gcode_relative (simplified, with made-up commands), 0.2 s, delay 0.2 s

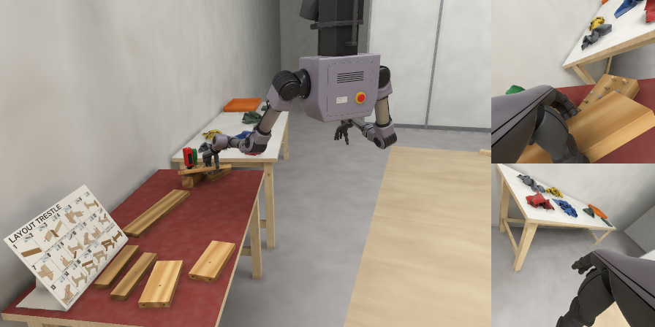R 498 -373 161, 0 0 -100, 100 0 0, 96, tips 15 -12 123, 26 105 124, 5 106 125, -16 106 122, -40 102 103. L 620 448 83, 3 7 -100, -94 -32 -5, 77, tips 15 13 123, 23 -78 126, 5 -78 129, -12 -43 56, -28 -40 51. Base. Camera -1286 845 801, 89 -29 -34, -32 -94 -6

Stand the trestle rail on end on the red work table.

T2 G91 G1 X0.6 Y0.9 Z-0.2 A0.0 B0.0 C0.0 S61.1
